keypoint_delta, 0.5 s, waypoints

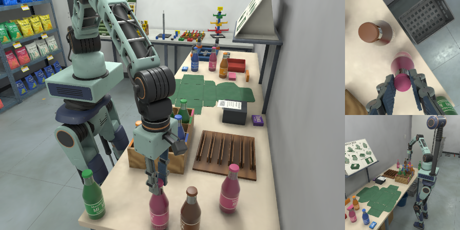R -39 481 457, -1 100 1, -57 0 -82, 26. Base. Camera 655, 0 52 86, 100 0 0

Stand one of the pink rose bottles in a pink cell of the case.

R504334517496501489509501509 B500500500
